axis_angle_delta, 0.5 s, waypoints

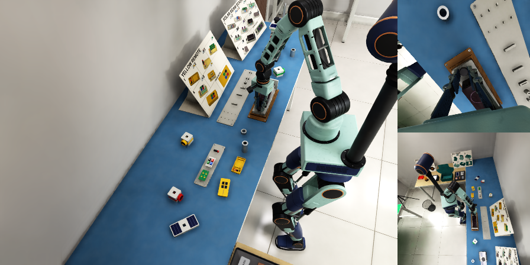R 287 -267 863, 0 0 -100, 86 -51 0, 24. Base. Camera 307 880 2036, 18 -61 -77, -98 -19 -8

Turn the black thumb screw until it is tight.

position: 0.0 0.0 -0.1; rotation: 0.00 0.00 -1.00 66.2; gripper: 1.8
base: 0.0 0.0 0.0
